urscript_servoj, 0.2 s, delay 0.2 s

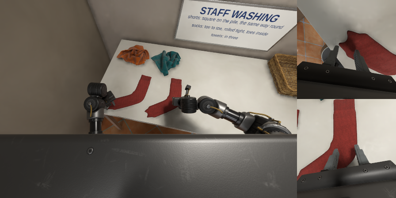R joints 24 38 -62 114 -28 -75 95, 460 -199 56, 57 -1 -83, -1 -100 0, 44. L joints 3 -4 7 105 -13 -109 -138, 421 260 32, 0 -1 -100, 60 -80 1, 44. Torso joints 864. Base. Head 0 63. Camera 113 0 740, 45 0 -89, 0 -100 0
servoj([0.4166, 0.6568, -1.0763, 1.9969, -0.4822, -1.3062, 1.6523]) # right
rq_move(152) # right
servoj([0.0530, -0.0752, 0.1301, 1.8406, -0.2322, -1.8953, -2.4090]) # left
rq_move(154) # left
set_torso([0.864])
set_base([0.000, 0.000, 0.0000])
set_head([-0.0003, 1.0989])

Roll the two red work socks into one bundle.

servoj([0.4674, 0.5740, -1.0911, 1.9081, -0.4735, -1.2999, 1.6199]) # right
servoj([0.0441, -0.0639, 0.1088, 1.8495, -0.2498, -1.8637, -2.4106]) # left
set_base([0.000, 0.000, -0.0003])
set_head([-0.0022, 1.0985])
